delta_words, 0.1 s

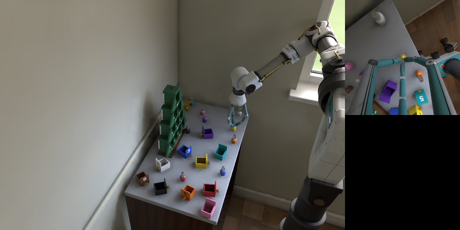R 312 1084 1218, 0 100 0, 16 0 -99, 9, tips 0 -10 199, 10 6 199, -10 6 199. Base. Camera 1912, -1 64 77, 100 1 0

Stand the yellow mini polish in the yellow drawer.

R left 1 up 28 near 1 close 9t500509497i489493495m512492495 B500500500
